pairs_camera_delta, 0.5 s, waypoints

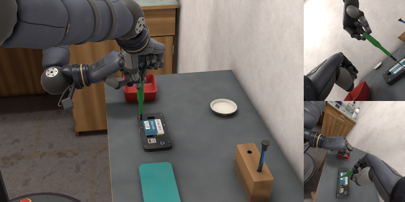R -27 -46 902, 3 82 57, 30 -55 78, 1, tips 16 37 124, 16 61 125, 7 45 63, -10 43 56, -22 42 51. L -26 -57 1036, 85 29 44, -51 69 52, 0, tips 21 -44 81, 17 -48 124, 6 -44 74, -10 -40 66, -23 -38 60. Base. Camera 1489, -1 -83 -56

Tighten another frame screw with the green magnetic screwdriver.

R: position x=+2 y=-2 z=+1 rotation rx=+0.0 ry=-38.7 rz=-26.1 grip=-1 thumb thumb_x=+2 thumb_y=+18 thumb_z=-7 index index_x=+3 index_y=-17 index_z=-6 middle middle_x=+0 middle_y=+0 middle_z=+0 ring ring_x=+0 ring_y=-1 ring_z=+0 little little_x=+1 little_y=-1 little_z=+1 | L: position x=+0 y=+0 z=+0 thumb thumb_x=+0 thumb_y=+0 thumb_z=+0 index index_x=+0 index_y=+0 index_z=+1 middle middle_x=+0 middle_y=+0 middle_z=+1 ring ring_x=+0 ring_y=+0 ring_z=+0 little little_x=+0 little_y=+0 little_z=+0 | base forward=+0 left=+0 turn_left=+0.0
